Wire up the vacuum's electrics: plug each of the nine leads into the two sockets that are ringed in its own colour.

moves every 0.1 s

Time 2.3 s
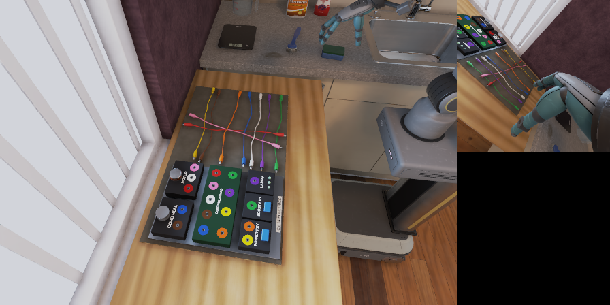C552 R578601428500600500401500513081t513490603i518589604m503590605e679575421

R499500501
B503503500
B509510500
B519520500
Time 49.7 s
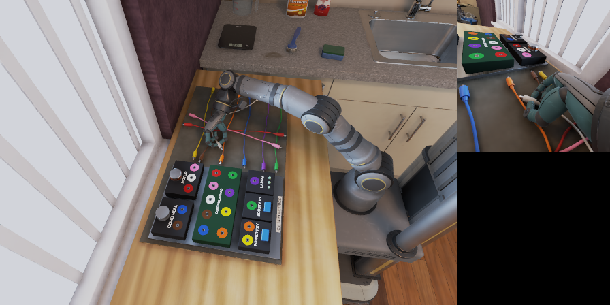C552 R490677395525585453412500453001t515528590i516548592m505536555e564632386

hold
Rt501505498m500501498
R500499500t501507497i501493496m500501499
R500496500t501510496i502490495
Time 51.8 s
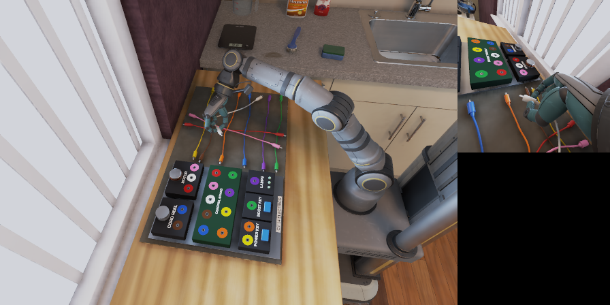C552 R491655394516594469412499452002t515528590i515547592m505538552e570624381

R504439493520499512500e516483482
R504442490520499512500
R503448483520499512500
R503456477520499512500
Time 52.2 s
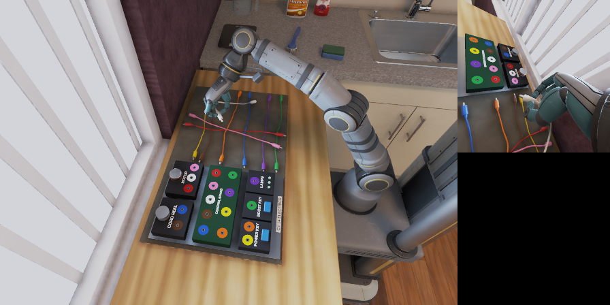C552 R491639392505599489413499451002t515528590i515547592m505538552e575618375

R503465468520499513500t499506497
R504473462520499513500
R504481454520499513500
R503488450520499512500
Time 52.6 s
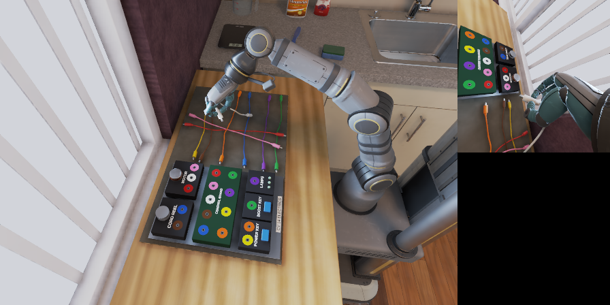C552 R492627380489598515414498450002t514528590i515547592m505538552e586612367

R502496449520499512500
R500503450521499512500
R498513452521499512500
R496523454521499512500
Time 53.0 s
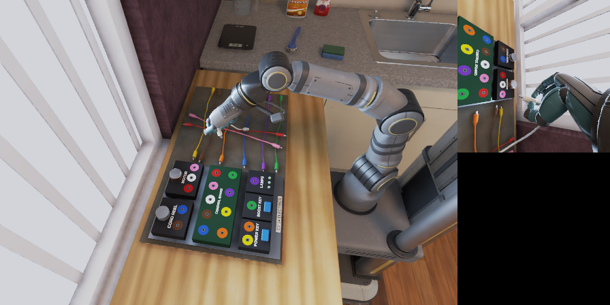C552 R492627365477590537414499449002t514528590i515547592m505538552e598608364

R494535457521499512500
R493545461521499513500
R491552463520498513500
R491554465520498513500
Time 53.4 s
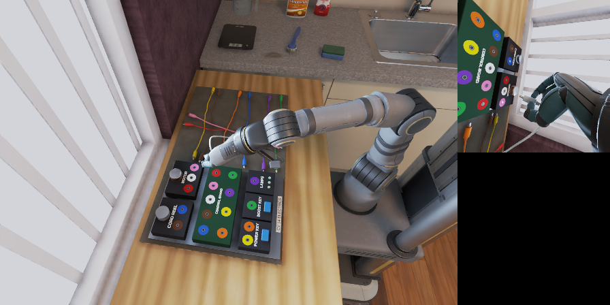C552 R489640352465575557414500448002t514528590i515547592m505538552e601608363

R491552468518498511500
R492546473516498510500
R493536480512499508500
R495525486509499506500
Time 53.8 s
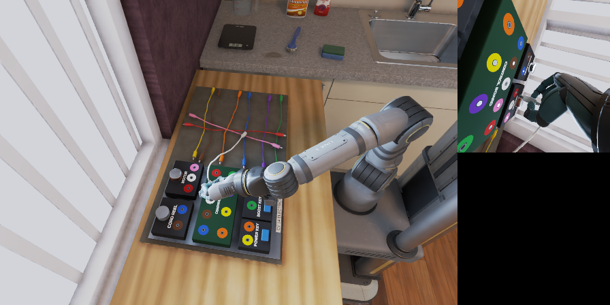C552 R486655342456558569416500446002t514528590i515547592m505538552e598609357

R497514493
hold
hold
hold
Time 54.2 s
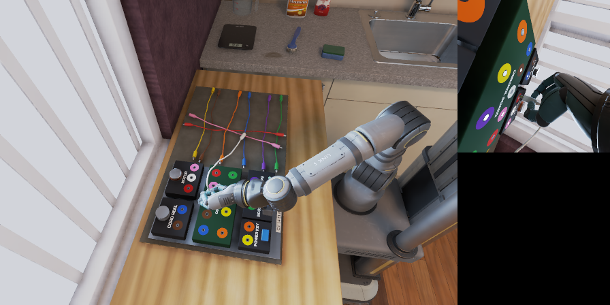C552 R485658340454554571416500446002t514528590i515547592m505538552e596610355

hold
hold
hold
R499500502
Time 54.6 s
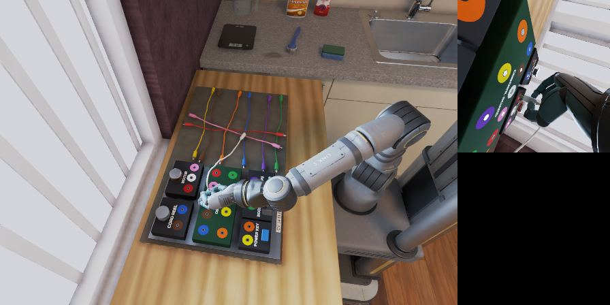C552 R485658340454554571416500446002t514528590i515547592m505538552e596610355

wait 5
R500499501
hold
R500500501
R500503500500500501500
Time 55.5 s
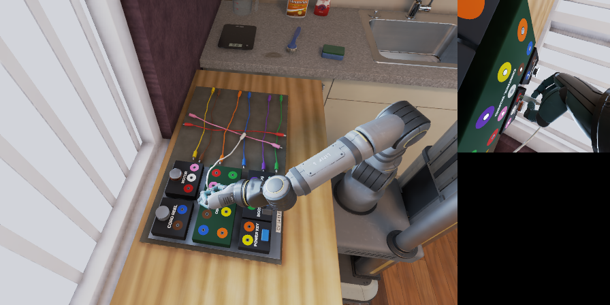C552 R485658341455554571416500446002t514528590i515547592m505538552e596610355

R500505500500500502500
R501507499
R501508499500500502500
R501507499
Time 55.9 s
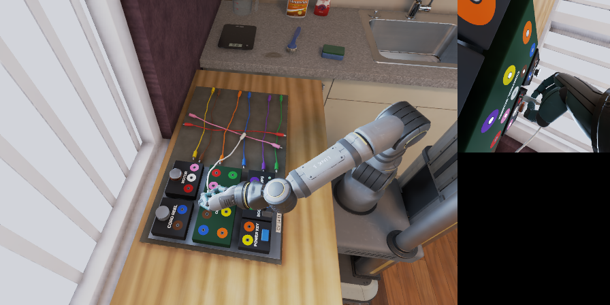C552 R485660340454553571416498446002t514528590i515547592m505538552e596610355

R500506500
R500504501
R500503501
R500503501
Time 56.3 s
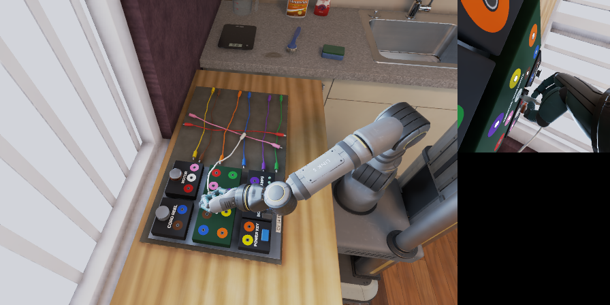C552 R485662340453552571416498446002t514528590i515547592m505538552e596610354

hold
R500502501
hold
hold
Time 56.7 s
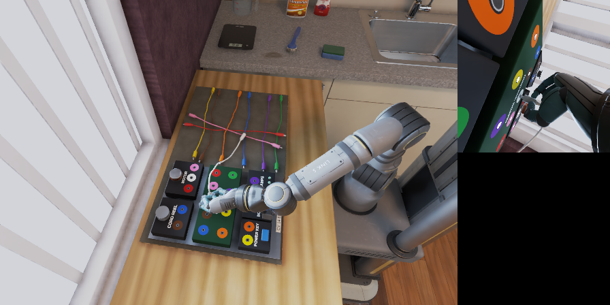C552 R485663340453552571416498446002t514528590i515548592m505538552e595610354

hold
hold
hold
Rt500507497i501492496
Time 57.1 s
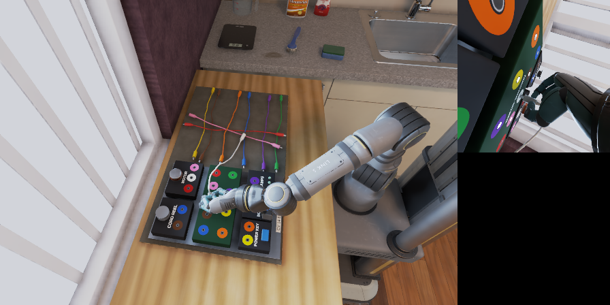C552 R485663340453552571416498446002t513528590i515548592m505538552e595610354

Rt501509496i502491495
Rt501513493i503487492m500499501
Rt502519489i504482487
Rt503522485i504479483
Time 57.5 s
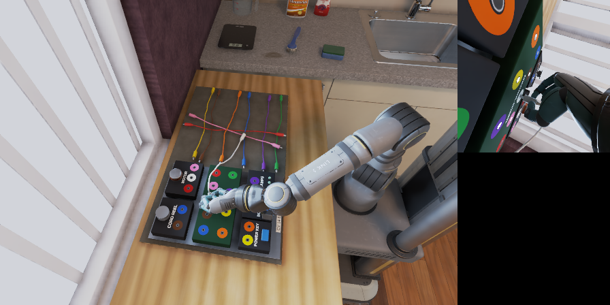C552 R485663340453552571416498446001t513529590i515548592m505537553e595610354

R500501502t503519488i504481486
R500503502t502515491i503484489m500501499
R500504503t502516491
R500505503t503518489i504481487
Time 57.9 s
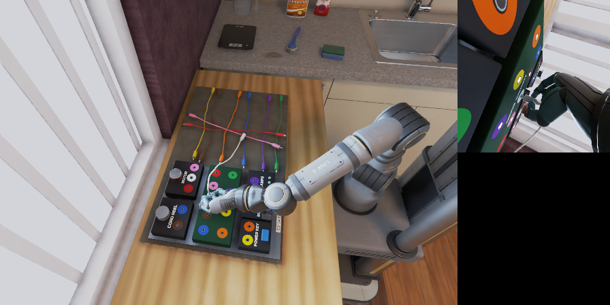C552 R485663340453552571416497446001t513529590i516548592m505538552e595610354

R500506503t503519487i504480484
R500506503t504521485i505478482
R500506502t504521486
R500507502
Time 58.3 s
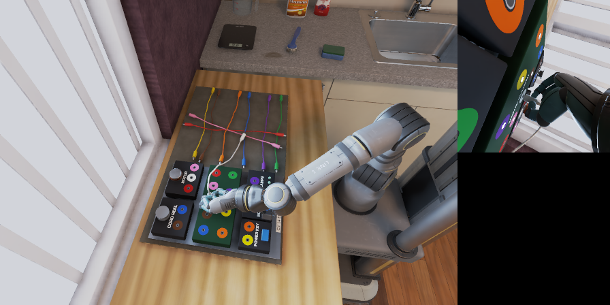C552 R485664341453552571416497446001t513530590i515548592m505538552e595610354

R500508501
R500508502
R500507502
R500508502
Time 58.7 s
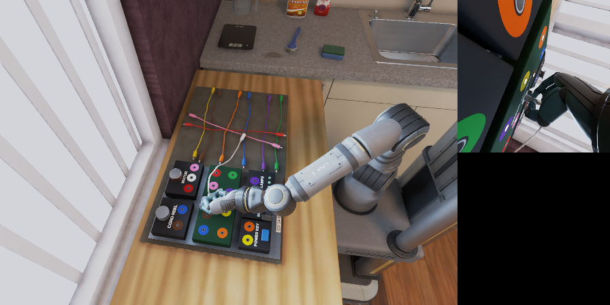C552 R486665341453552571416497446001t512530590i515548593m505538552e595610354

hold
hold
hold
R500502502t503513493i503485491
